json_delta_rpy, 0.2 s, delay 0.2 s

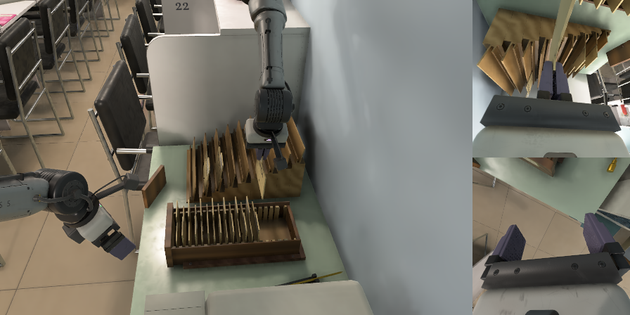R 275 11 197, 2 39 -92, 100 -5 0, 94. L 310 418 217, -27 17 -95, -62 -78 4, 3. Base. Camera 800 -163 780, -56 56 -61, 70 71 1

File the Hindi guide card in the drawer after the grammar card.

{"left": {"position": {"x": 18.5, "y": -18.0, "z": -17.4}, "rotation": {"roll": 0.5, "pitch": -0.3, "yaw": 0.0}, "grip": 0.00}}
